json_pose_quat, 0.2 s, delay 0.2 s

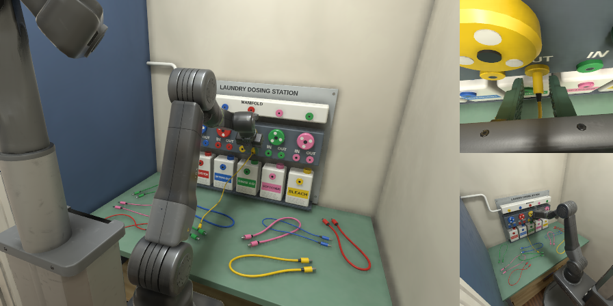R 735 -34 272, 68 -1 -74, -1 -100 0, 30. Base. Camera -345 -300 663, 89 31 -35, 34 -94 4
{"arm": {"position": [0.735, -0.034, 0.272], "rotation": [0.003, 0.932, -0.006, 0.362], "gripper": 0.030}, "base": [0.000, 0.000, 0.000]}

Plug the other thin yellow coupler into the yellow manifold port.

{"arm": {"position": [0.682, -0.024, 0.303], "rotation": [-0.023, 0.936, 0.065, 0.345], "gripper": 0.033}}
